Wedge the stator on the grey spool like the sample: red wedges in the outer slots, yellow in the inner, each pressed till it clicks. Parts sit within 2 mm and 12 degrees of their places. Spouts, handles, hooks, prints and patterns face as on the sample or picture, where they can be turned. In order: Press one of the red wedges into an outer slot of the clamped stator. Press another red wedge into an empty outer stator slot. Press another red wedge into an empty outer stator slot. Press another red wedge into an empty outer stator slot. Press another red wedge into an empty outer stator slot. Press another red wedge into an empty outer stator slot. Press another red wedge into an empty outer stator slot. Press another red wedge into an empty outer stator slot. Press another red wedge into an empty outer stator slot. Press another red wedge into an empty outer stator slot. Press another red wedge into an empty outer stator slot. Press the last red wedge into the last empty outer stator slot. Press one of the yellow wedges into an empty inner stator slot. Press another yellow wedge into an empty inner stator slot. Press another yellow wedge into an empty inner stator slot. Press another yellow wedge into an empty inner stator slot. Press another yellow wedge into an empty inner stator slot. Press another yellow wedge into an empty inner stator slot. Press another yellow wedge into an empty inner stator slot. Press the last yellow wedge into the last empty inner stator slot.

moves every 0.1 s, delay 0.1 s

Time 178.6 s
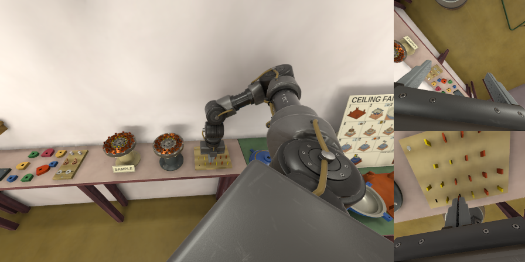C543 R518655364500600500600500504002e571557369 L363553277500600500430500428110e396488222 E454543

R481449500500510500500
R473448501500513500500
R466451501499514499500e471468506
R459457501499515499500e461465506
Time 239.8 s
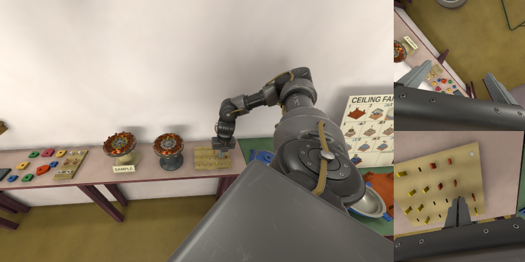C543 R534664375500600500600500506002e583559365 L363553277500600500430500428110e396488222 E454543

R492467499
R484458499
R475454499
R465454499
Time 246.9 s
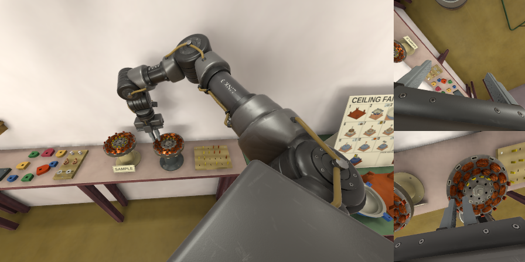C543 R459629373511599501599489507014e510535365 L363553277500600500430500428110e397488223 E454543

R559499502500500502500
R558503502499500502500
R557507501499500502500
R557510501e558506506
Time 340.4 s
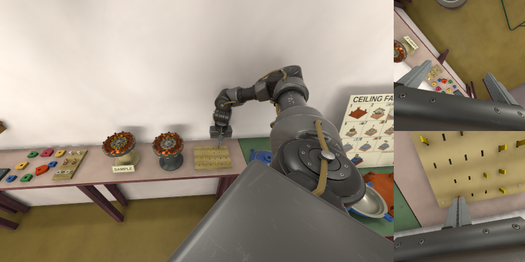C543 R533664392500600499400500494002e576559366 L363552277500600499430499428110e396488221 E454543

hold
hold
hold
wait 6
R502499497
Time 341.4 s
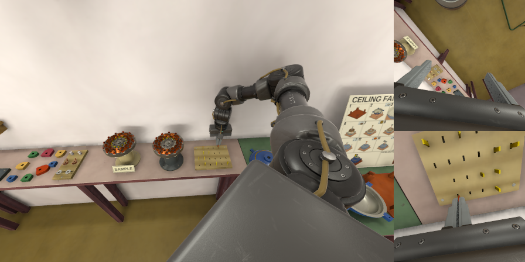C543 R532661393500600500400500493002e577558368 L363552277500600500430500428110e396488223 E454543

hold
R502502501
hold
hold
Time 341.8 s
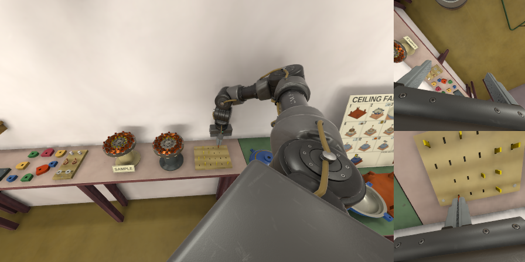C543 R533661393500600500400500494002e577558367 L363552277500600500430500428110e396488222 E454543

hold
hold
hold
hold
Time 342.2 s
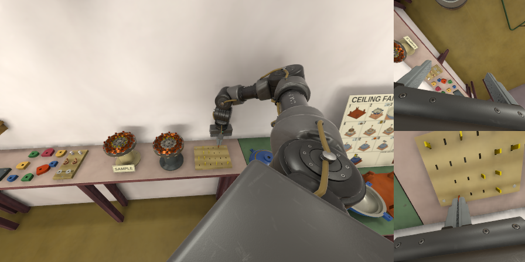C543 R533661393500600500400500494002e577558367 L363552277500600500430500428110e396488223 E454543

R500499500
hold
hold
hold
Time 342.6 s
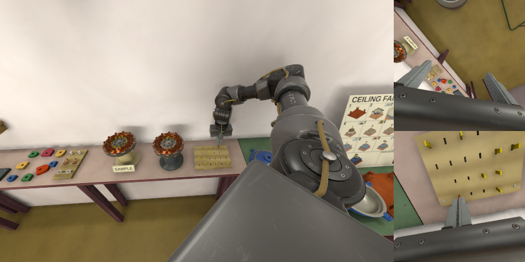C543 R533661393500600500400500494002e577558367 L363552277500600500430500428110e396488223 E454543

hold
R500496500
R499489499
R497477499500499500500
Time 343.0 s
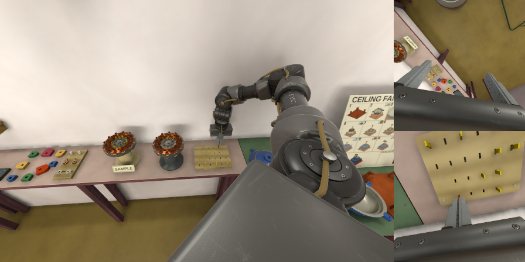C543 R532658393500600500400500493002e577557367 L363552277500600500430500428110e396488223 E454543

R493466498500498500500
R484456497500494500500
R475451495500491500500
R467452494500489499500e482477506
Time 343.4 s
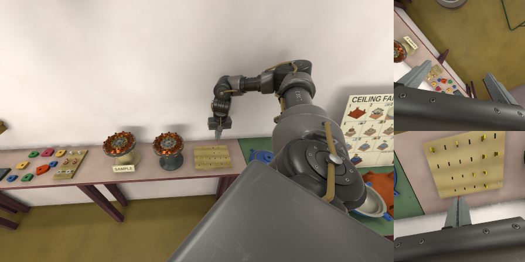C543 R525641391499600500401499485002e577552367 L363552277500600500430500428110e396488223 E454543

R460456493500488499500e472471508
R455462492499488499500e463472509
R450466491499488500500e457471508
R447473490500487500500e454473506
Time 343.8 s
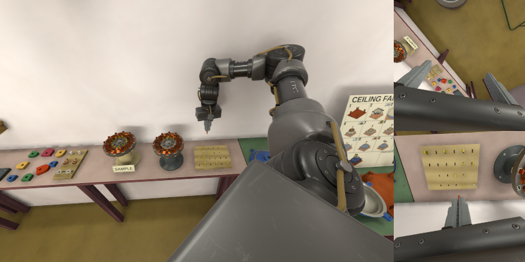C543 R510628389500600500404500470002e564541370 L363552277500600500430500428110e396488223 E454543

R445480490500487500500e451478504
R446491490500488500500e450488503
R448501491500488500500e452496502
R461513493500488501500e462503501
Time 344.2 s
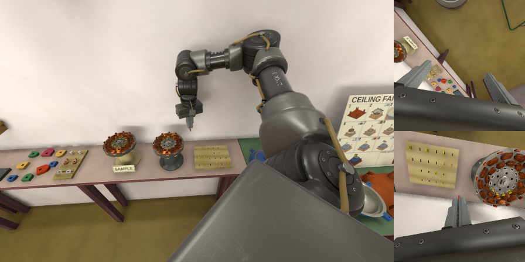C543 R489623385501600500411501454002e544535372 L363553277500600500430500428110e396488223 E454543

R474520495500489501500
R489519498500493501500
R497512500500496501500
R500505500
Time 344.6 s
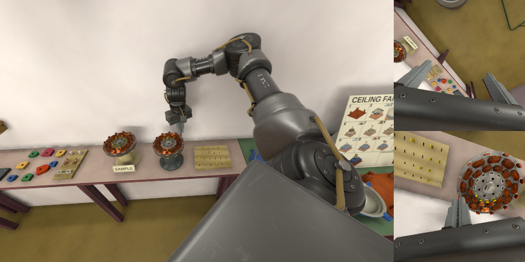C543 R481630384500600500417500444002e537538372 L363552277500600500430500428110e396488223 E454543

hold
R500500499
hold
hold
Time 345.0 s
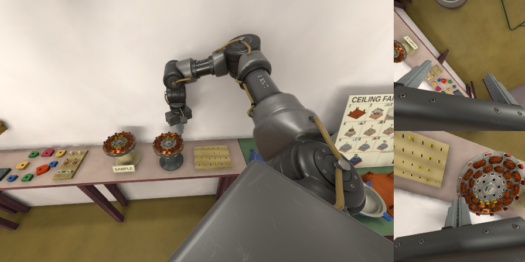C543 R481630384500600500417500444002e537539372 L363552277500600500430500428110e396488223 E454543

R501500500500500500504
R500502500
R500504499
R500505499499500501500
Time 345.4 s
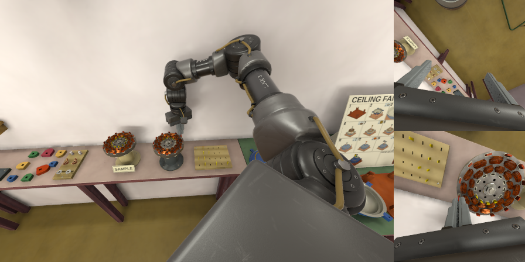C543 R481631384500600500417500444002e537539372 L363552277500600500430500428110e396488223 E454543

R500505500498500502500
R500505500498500503500
R500506500498500503500
R500506500498500503500
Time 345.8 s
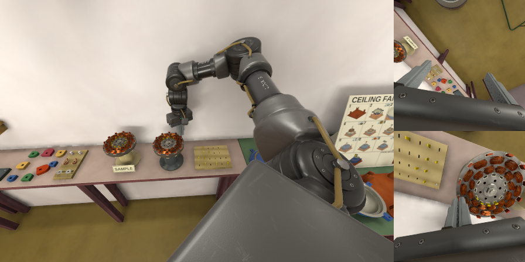C543 R481633384496600497417495444002e539541372 L363552277500600500430500428110e396488223 E454543

R500506500499500503500
R500506499499500502500
R500506499499500502500
R499506500499500502500
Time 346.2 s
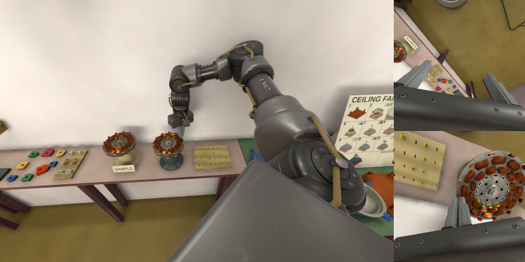C543 R482636384493600496417492445002e541543373 L363552277500600500430500428110e396488223 E454543

R499506500499500502500
R500507499499500502500
R500508499498500502500
R500509500
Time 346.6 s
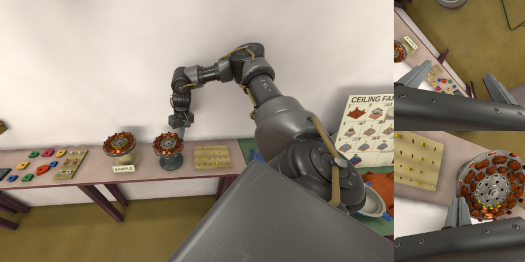C543 R481637384490599495417489445002e543544373 L363552277500600500430500428110e396488223 E454543

R500507500
R500504500
R500501500
R500499500
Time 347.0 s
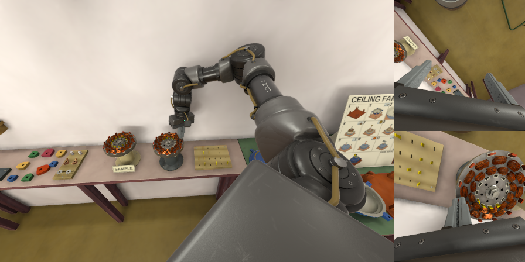C543 R482637384490599493417488445002e543544373 L363552277500600500430500428110e396488223 E454543

R500498499
hold
hold
R500498499500500501512
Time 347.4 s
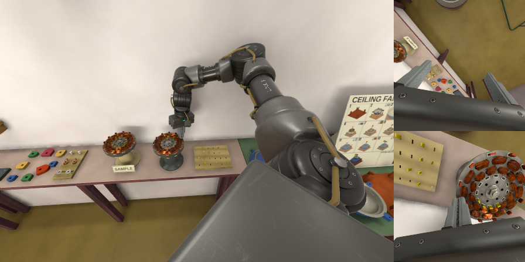C543 R482637383490599494417489445002e543544373 L363552277500600500430500428110e396488223 E454543

hold
hold
R497498498
R499498499
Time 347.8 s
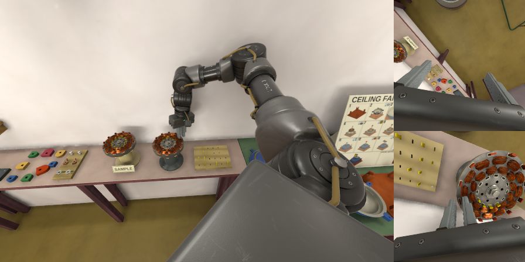C543 R481636383490599494418488445014e543544373 L363552277500600500430500428110e396488223 E454543

R500496500
R503492501
R513488504500503499500
R524489506500506498500
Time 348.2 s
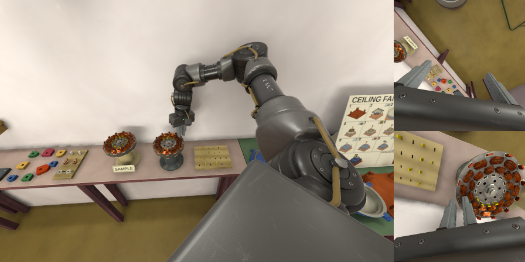C543 R485633384490599494416489447014e546543373 L363552277500600500430500428110e396488223 E454543

R533500509500510497500e524499499
R538514511500513497500e525507499
R537526511501516496500e521512499
R535534510501517496500e517516499
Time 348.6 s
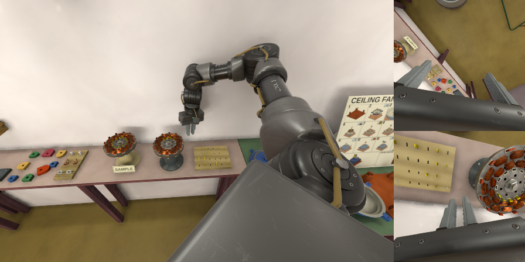C543 R499639389494600496407493464014e555545372 L363553277500600500430500428110e396488223 E454543

R529537509501517496500
R525539508502517496500
R520540505502516496500e505527500 Le500499500
R516539504502515497500
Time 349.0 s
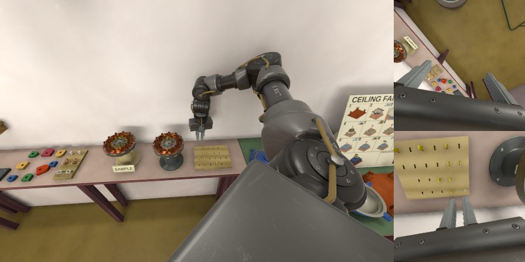C543 R507653391498600498402498483014e558553372 L363552277500600500430500428110e396488223 E454543

R510535503501511498500
R505528502501506499500
R502518500
R501510500
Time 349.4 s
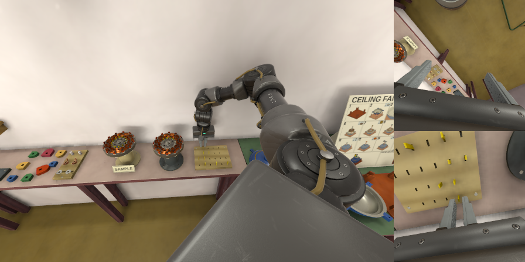C543 R510665392500600500400500494014e557561372 L363552277500600500430500428110e396488222 E454543

hold
hold
hold
R500500500500500500486
hold
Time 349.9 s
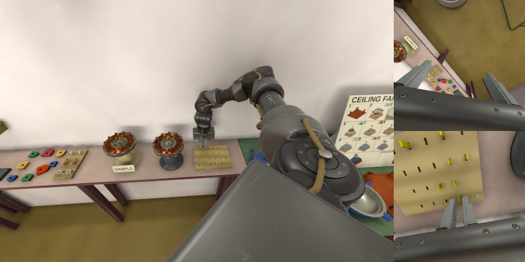C543 R510665392500600500400500493014e557561372 L363552277500600500430500428110e396488223 E454543

hold
hold
R500499499
R500497499
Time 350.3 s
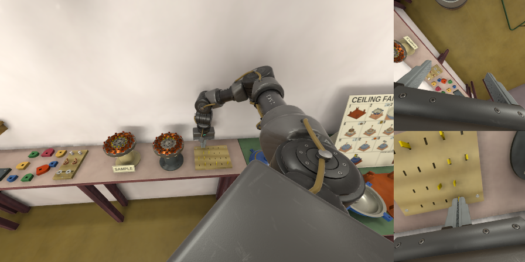C543 R510665392500600500400500493002e557561372 L363552277500600500430500428110e396488223 E454543

R500495500
R499489499
R499482499500499500500
R498476498500495500500
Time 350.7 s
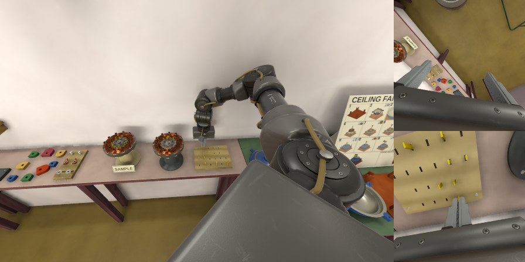C543 R510661392500600500400500493002e558559372 L363552277500600500430500428110e396488223 E454543

R496473498500491500500
R494472496500485500500
R493472496500481500500
R492473494500480499500
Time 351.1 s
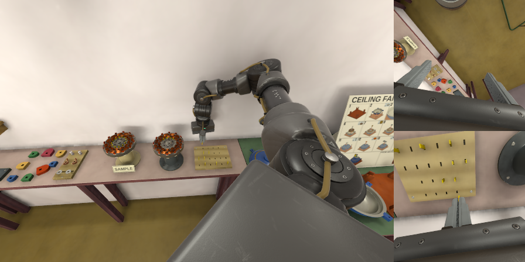C543 R508650391500600500403500475002e559554372 L363552277500600500430500428110e396488223 E454543

R490473494500480499500
R488474492500479500500
R487475491500479500500
R486476491500479500500
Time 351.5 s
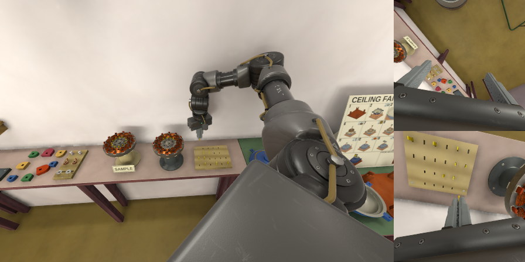C543 R503639387500600500416500445002e558548372 L363552277500600500430500428110e396488223 E454543

R484477490500479500500e488484500
R483478489499479500500e486480500
R482479488500479500500e483478499
R481481488500480500500e484482499
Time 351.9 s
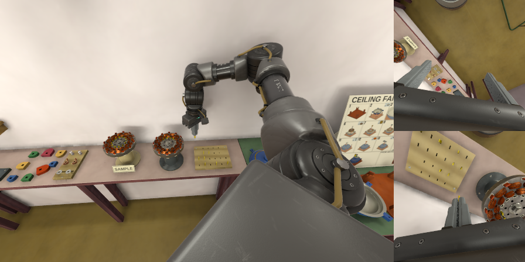C543 R497632384500600500433500426002e553542372 L363553277500600500430500428110e396488222 E454543

R480483487500480500500e484487499
R479484487500480500500e482488499
R478485486500479500500
R478487486500479500500
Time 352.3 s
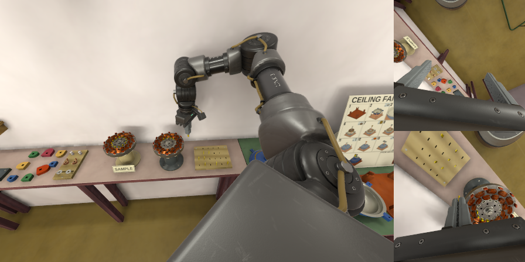C543 R489625378500600500457500410002e546536371 L363553277500600500430500428110e396488222 E454543

R477489485499479500500
R476492484500479500500
R475495484500479500500
R475500484500479500500
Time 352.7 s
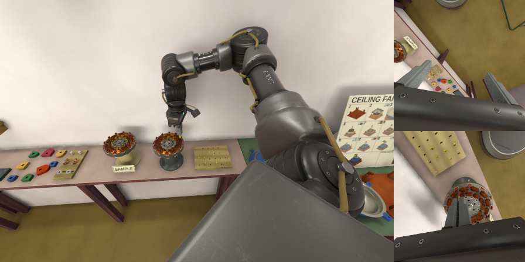C543 R479621372500600500485500401002e537533371 L363553277500600500430500428110e396488223 E454543

R476504485500480500500
R479510487500480500500e477500497
R483515489500480500500e479502497
R490517493500480500500
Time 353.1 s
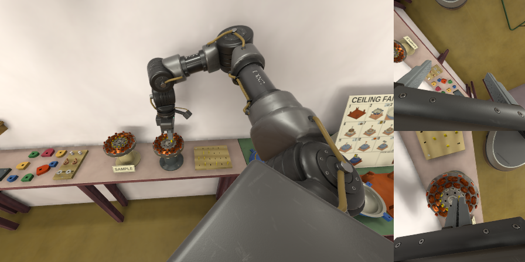C543 R470625367500600500517500401002e527533370 L363552277500600500430500428110e396488223 E454543

R495515496500482500500
R498511499500487500500
R500506500500493500500
R500502500
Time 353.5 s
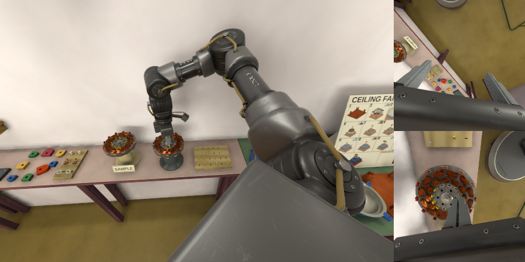C543 R469629366500600500532500405002e525535370 L363552277500600500430500428110e396488223 E454543

hold
hold
R500500500500500500504
R500502500
R500503499
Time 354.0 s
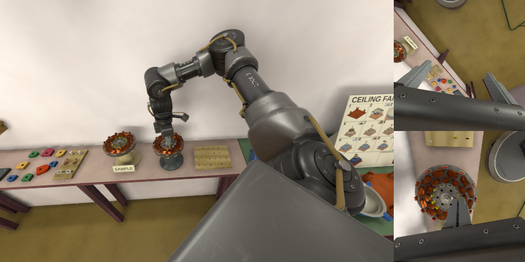C543 R469630366500600500532500405002e525535370 L363552277500600500430500428110e396488223 E454543

R500504499499500500500
R500505499498500500500
R500506500497500499500
R500507500497500499500
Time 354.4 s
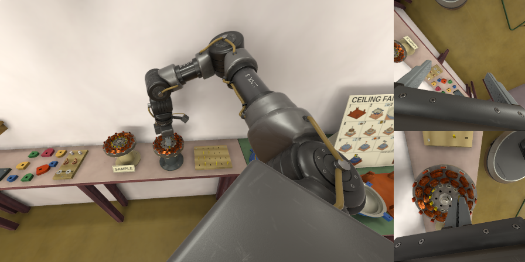C543 R469632366501600498532498405002e524537370 L363552277500600500430500428110e396488223 E454543

R500506500497500499500
R500506500497500499500
R500506500497500499500
R501506500498500499500
